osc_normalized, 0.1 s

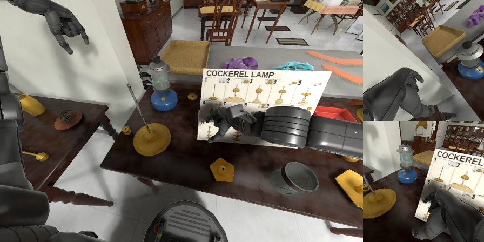R 432 -16 131, -9 49 -87, 98 19 1, 47, tips 15 4 124, 15 89 126, 6 44 74, -10 41 66, -21 39 59. L 559 480 344, 0 0 -100, -100 0 0, 44, tips 15 -6 125, 15 -88 126, 6 -44 74, -10 -40 66, -22 -39 60. Base. Camera 171 19 496, 60 16 -78, 21 -98 -4

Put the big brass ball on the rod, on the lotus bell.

[0.003, -0.150, 0.012, 0.001, -0.007, 0.008, 0.02, 0.000, 0.000, 0.000, 0.000, 0.000, 0.000, 0.000, 0.000, 0.000, 0.000, 0.000, 0.000, 0.000, 0.000, 0.000, -0.002, 0.000, 0.001, 0.000, 0.000, 0.000, 0.07, 0.000, 0.000, 0.000, 0.000, 0.000, 0.000, 0.000, 0.000, 0.000, 0.000, 0.000, 0.000, 0.000, 0.000, 0.000, 0.000, 0.000, 0.000]
